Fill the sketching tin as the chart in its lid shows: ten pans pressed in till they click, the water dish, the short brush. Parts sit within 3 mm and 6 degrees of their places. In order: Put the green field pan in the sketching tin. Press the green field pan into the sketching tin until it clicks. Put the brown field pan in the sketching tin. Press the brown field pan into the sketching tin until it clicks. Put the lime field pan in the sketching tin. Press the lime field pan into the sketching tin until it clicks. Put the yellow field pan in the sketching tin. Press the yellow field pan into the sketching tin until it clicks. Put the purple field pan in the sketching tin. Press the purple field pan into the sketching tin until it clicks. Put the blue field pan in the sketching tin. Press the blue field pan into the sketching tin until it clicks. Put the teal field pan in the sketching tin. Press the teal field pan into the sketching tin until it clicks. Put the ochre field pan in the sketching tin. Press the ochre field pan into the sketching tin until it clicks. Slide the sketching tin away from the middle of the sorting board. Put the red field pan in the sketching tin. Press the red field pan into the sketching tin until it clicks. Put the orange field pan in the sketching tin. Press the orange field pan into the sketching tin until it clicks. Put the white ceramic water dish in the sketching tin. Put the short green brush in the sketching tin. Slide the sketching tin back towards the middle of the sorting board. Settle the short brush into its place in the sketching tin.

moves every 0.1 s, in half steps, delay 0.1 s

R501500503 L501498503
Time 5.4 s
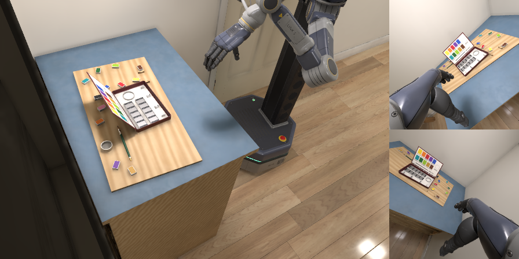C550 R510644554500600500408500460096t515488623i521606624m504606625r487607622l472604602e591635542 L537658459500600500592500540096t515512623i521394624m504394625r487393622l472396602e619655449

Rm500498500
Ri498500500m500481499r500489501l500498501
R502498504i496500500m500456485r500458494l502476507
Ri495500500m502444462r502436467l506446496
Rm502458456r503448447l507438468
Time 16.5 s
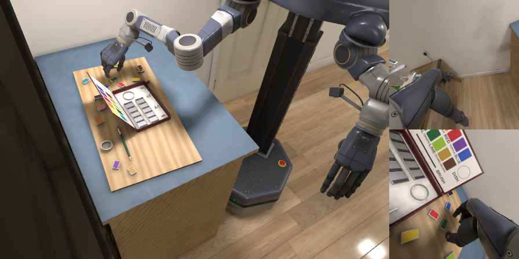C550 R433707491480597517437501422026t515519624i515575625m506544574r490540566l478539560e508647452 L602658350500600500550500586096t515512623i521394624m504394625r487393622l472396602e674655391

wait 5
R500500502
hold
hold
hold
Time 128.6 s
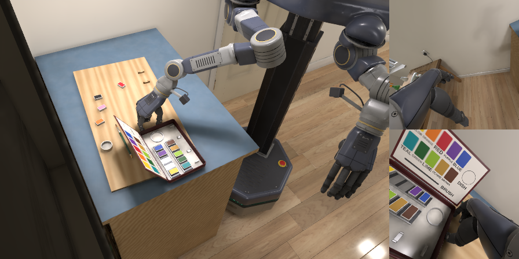C550 R477713427500600500416500446028t516517625i515577625m507544574r490540566l479539559e566628438 L602658350500600500550500586096t515512623i521394624m504394625r487393622l472396602e674655391

hold
Rt500502499i500499500
R499496504
R498492508t500508499i500493499m500500499r500500499l500500499
R498482508t500513498i501487498m500500497r500500497l501500497e495484503
R496474509t500499500i500501500m500500501r500500501l500500501e493474504
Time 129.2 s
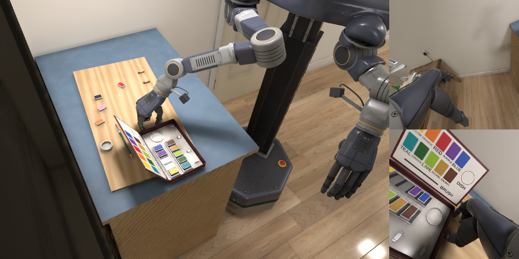C550 R476711428500600500416500445022t516522624i515573625m507544573r490540566l479539559e566628438 L602658350500600500550500586096t515512623i521394624m504394625r487393622l472396602e674655391

R486468523500504500500r500500501l500500501
R484474533500506500500m500500502
R491488522
hold
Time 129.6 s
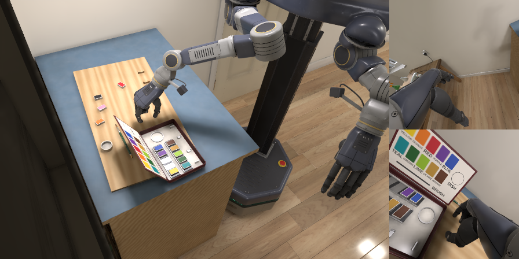C550 R474706432500600500415500448026t515519624i515575625m507544574r490540566l478539559e564623439 L602658350500600500550500586096t515512623i521394624m504394625r487393622l472396602e674655391

R500500502t500499500
R499496506
R491484520500502500500
R483472537500508500500
R475468552500520500500
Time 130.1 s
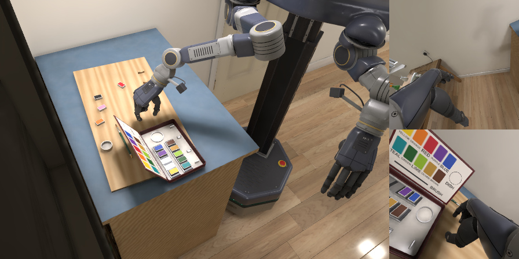C550 R473704434500600500414500448027t515518624i515576625m507544574r490540566l478539559e563622439 L602658350500600500550500586096t515512623i521394624m504394625r487393622l472396602e674656391

R471470561500530500500e483478504
R468476564500534500500e479480503
R465482560500534500500e475490502
R458490556500534500500e467500499
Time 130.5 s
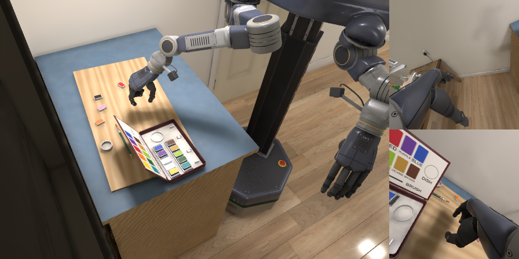C550 R467698446500600500406500466027t515518624i515576625m507544574r490540566l478539559e559617440 L602658350500600500550500586096t515512623i521394624m504394625r487393622l472396602e674655391

R455490551500536500500e466504498
R457482552500536500500e467506499
R461472551500536500500e476504498
R465468553502536500500e476508498
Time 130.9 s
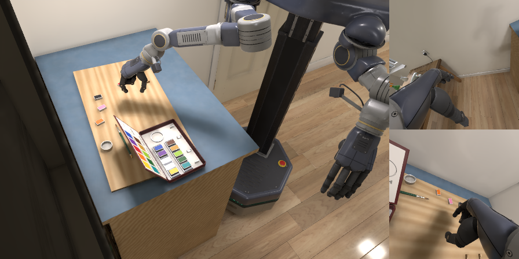C550 R458695457500600499400500493027t515518624i515576625m507544574r490540566l478539559e552617440 L602658350500600500550500586096t515512623i521394624m504394625r487393622l472396602e674656391

R465468553502534500500e474514498
R466474556500536500500e470520497
R466484558500536500500e464526496
R465498560500534500500e458532496
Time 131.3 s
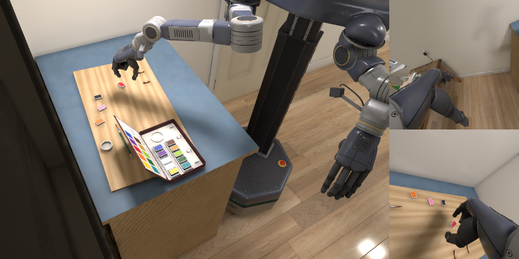C550 R450688469500600500402500520027t515518624i515576625m507544574r490540566l478539559e547619439 L602658350500600500550500586096t515512623i521394624m504394625r487393622l472396602e674656391

R466514556500536500500e455540498
R473536547500536500500
R479552536500534502500
R486566523500528502500
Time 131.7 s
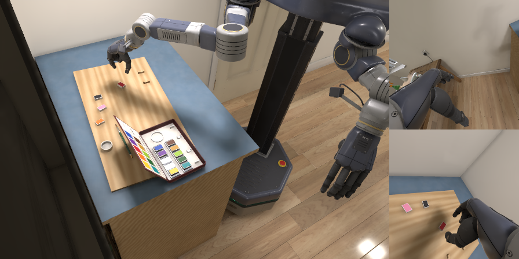C550 R443692480501600500411500546027t515518624i515576625m507544574r490540566l478539559e537628439 L602658350500600500550500586096t515512623i521394624m504394625r487393622l472396602e674656391

R492566515500520500500e484554500
R498550510500510500500e489534502
R501534504e496522499
R501522502e500514500
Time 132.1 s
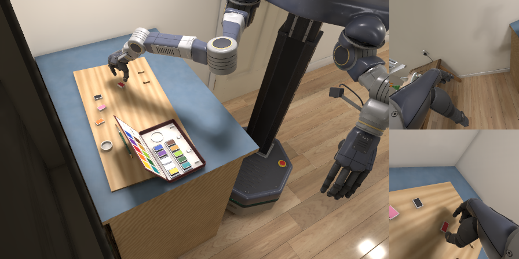C550 R441705484500600500419500559027t515518624i515576625m507544574r490540566l478539559e533639439 L602658350500600500550500586096t515512623i521394624m504394625r487393622l472396602e674656391

R500514502
R500506502
hold
hold
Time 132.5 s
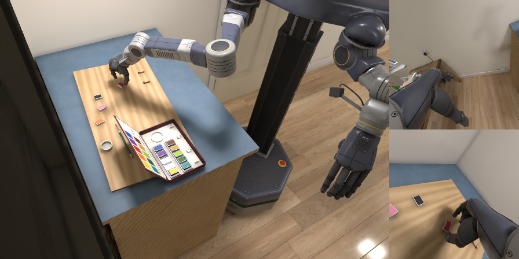C550 R441708484500600500419500559027t515518624i515576625m507544574r490540566l478539559e533641439 L602658350500600500550500586096t515512623i521394624m504394625r487393622l472396602e674656391

R502506500
R502514500
R500520500
R500520502
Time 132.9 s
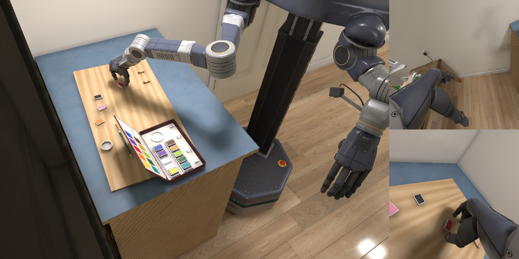C550 R441711484500600500419500559027t515518624i515576625m507544574r490540566l478539559e533642439 L602658350500600500550500586096t515512623i521394624m504394625r487393622l472396602e674656391

R501516502
R501512502
hold
hold
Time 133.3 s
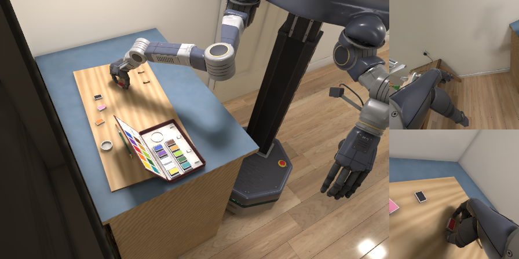C550 R441714483500600500419500559027t515518624i515576625m507544574r490540566l478539559e532644439 L602658350500600500550500586096t515512623i521394624m504394625r487393622l472396602e674656391

hold
R500500502t500504500i500496500
R500502502
Rt500504500i500496500
Rt500504500i500495500
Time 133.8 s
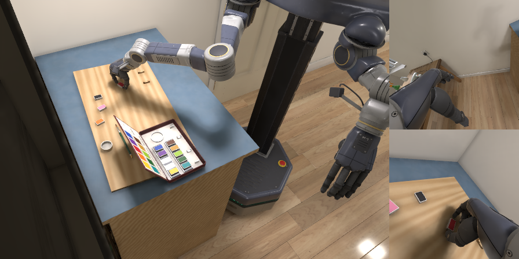C550 R441714484500600500419500559023t516521624i515574625m507544574r490540566l478539559e532645439 L602658350500600500550500586096t515512623i521394624m504394625r487393622l472396602e674656391

Ri500495500
R504500501t500503500i500495500
R507488497t499503501i500494500
R513474489i500494500e518482494
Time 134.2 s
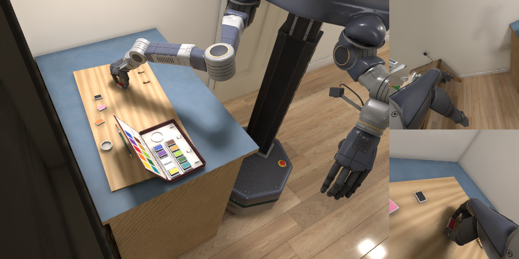C550 R441714483500600500419500559017t516525624i515570626m507544574r490540566l478539559e532645439 L602658350500600500550500586096t515512623i521394624m504394625r487393622l472396602e674656391

R526464469500494500500t499504500i500494500e540474489
R541460450500486500500t501505499i501495499e561476486
R549462433500478500500t502513496i502488496m500500497r500501498l501501498e573472488
R553470422500470500500t502519494i503482494r500500497e580470492
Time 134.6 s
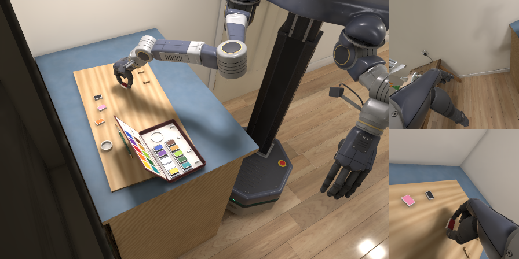C550 R448706475500600500415500553015t515526625i515567626m507544574r490540566l478539559e541640437 L602658350500600500550500586096t515512623i521394624m504394625r487393622l472396602e674655391

R554480418500466498500t502520494i503481494m500500497l501500497e577472497
R551488415500464500500t502521494i503481494m500500497r500500497l500500498
R549492415500462500500t501510497i501491497m500500497r500500497l500500498
R549494415500464498500t500507498i500493498m500500497r500500497l500500498e558482507
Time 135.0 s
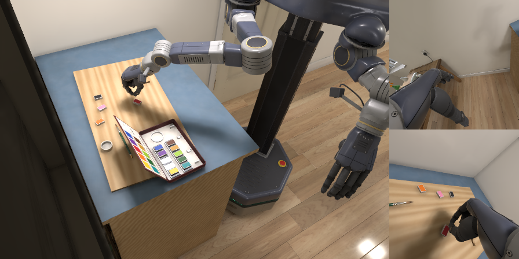C550 R459702456499600501404499529000t517541621i518552621m507544570r490540562l479540556e558634436 L602658350500600500550500586096t515512623i521394624m504394625r487393622l472396602e674656391

R537496431498472500500t499493504i498507504m499500505r500500504l500499504
R518498467498486500500t499495504i499506504
Rt499498503i499504503
Rt499504501i500498501m500500502
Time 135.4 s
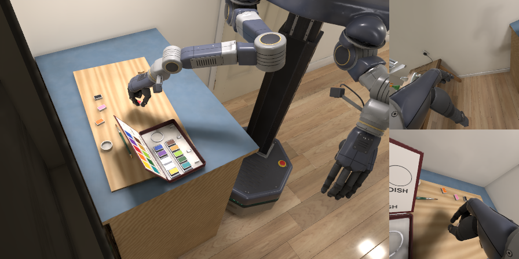C550 R466701444500600500401500513000t515536624i516557625m506544573r490540565l479539559e567631438 L602658350500600500550500586096t515512623i521394624m504394625r487393622l472396602e674655391

R499500504500500500500t500506500i501495500
R499498506t500494500i499505500
R494490517500504500500t500484499i499515499
R488486534500512500500t500479500i498520500
